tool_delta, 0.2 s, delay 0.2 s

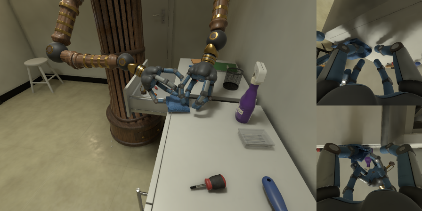R 80 372 618, 85 38 -38, 53 -66 54, 90, tips 0 -54 177, 55 0 179, 0 55 179, -55 0 179. L 140 382 543, -37 79 -49, 90 44 3, 50, tips 0 35 179, 33 -2 178, 0 -35 179, -35 0 179. Camera 1223, 0 59 81, 100 1 0

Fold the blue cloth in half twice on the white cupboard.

R508476458498501500508t500491502i500500500m500499500r499500500 L502502503500500500499t500500500i502502501m500500500r500500500
